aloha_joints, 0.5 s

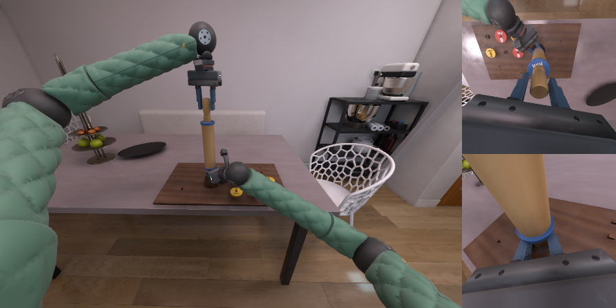R joints 58 12 -66 112 -149 60 34, 702 290 75, 51 73 -46, 82 -57 0, 28. L joints 114 52 -84 102 -70 111 -124, 704 290 378, 0 1 -100, -2 100 1, 39. Torso joints 451. Camera 150 30 489, 85 25 -46, 28 -96 0
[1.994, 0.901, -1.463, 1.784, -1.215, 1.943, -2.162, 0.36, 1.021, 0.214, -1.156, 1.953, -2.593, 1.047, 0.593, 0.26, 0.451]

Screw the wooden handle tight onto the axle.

[2.080, 0.904, -1.576, 1.786, -1.181, 1.890, -1.060, 0.36, 1.019, 0.214, -1.156, 1.952, -2.595, 1.045, 0.593, 0.09, 0.452]
